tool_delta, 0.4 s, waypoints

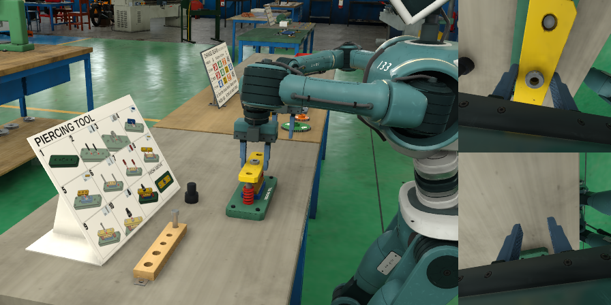R 181 458 1459, 1 100 0, 97 -1 -23, 40. L 81 470 1214, 0 100 0, 97 0 -24, 50. Base. Camera 574, 1 34 94, 100 -3 0

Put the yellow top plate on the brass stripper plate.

R500500500500500500500 L499500515500500500490 B500500500
